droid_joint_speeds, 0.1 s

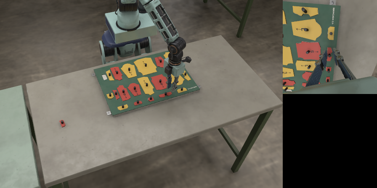R joints 15 39 32 106 -29 43 -77, 509 79 59, 1 0 -100, 94 33 1, 24. Torso joints 398. Base. Camera 1440 -466 1222, -61 24 -76, 35 94 2

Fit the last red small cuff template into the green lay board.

[0.48, -0.05, -0.13, 0.05, 0.09, -0.04, -0.21, 0.79, 0.000, 0.000, 0.000, 0.00]
